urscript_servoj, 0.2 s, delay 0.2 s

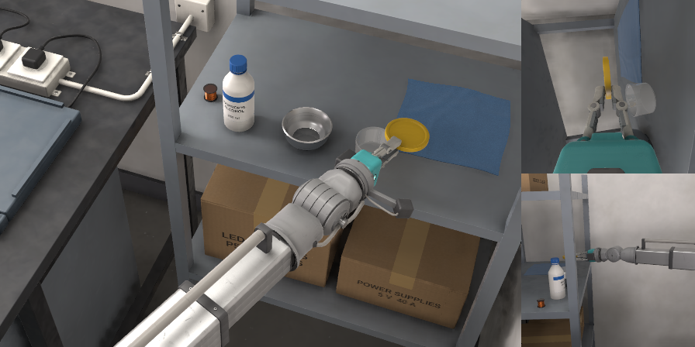R joints 67 130 123 2 -7 -92, 414 -852 85, 39 -91 -13, -4 12 -99, 9. Torso joints 430. Camera -289 -269 1045, 59 -28 -76, -43 -90 1
servoj([1.1677, 0.130, 0.123, 0.0417, -0.1276, -1.6021])
rq_move(223)
set_torso([0.430])

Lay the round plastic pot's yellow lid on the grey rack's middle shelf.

servoj([1.2156, 0.137, 0.130, -0.0130, -0.2926, -1.5501])
rq_move(232)
